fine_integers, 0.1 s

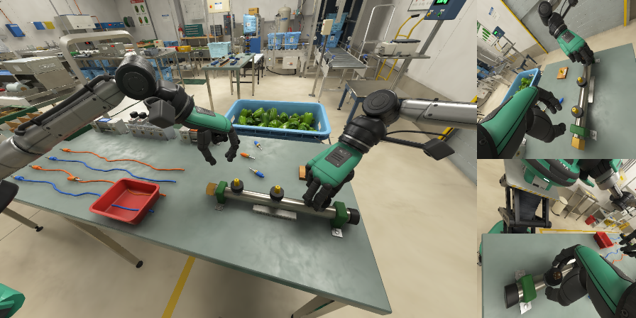R 454 -101 85, 0 -3 -100, -68 73 -2, 44, tips 15 17 124, 23 76 125, 6 76 125, -10 41 60, -22 40 55. L 457 154 173, 0 0 -100, -63 77 0, 26, tips 15 -27 125, 24 -67 125, 7 -68 125, -10 -40 66, -21 -39 60. Base. Head 15 29. Camera 182 23 425, 72 23 -65, 25 -97 -6
45398,-10131,8512,11490,-29152,442,4358,1499,1742,12423,2345,7589,12550,618,7612,12527,-1012,4118,6034,-2203,4020,5508,45684,15436,17337,10553,-29578,-2,2561,1470,-2664,12470,2351,-6692,12537,675,-6757,12504,-989,-4008,6601,-2133,-3926,5980,0,0,0,2605,5047

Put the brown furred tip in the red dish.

45340,-10249,8473,3145,-31186,409,4384,1512,1707,12424,2294,7617,12547,648,7634,12525,-985,4148,6434,-2111,3892,5839,45683,15426,17317,10554,-29581,-14,2575,1477,-2655,12474,2326,-6697,12534,679,-6776,12511,-994,-4006,6531,-2106,-3931,5988,-8,3,0,2601,5030
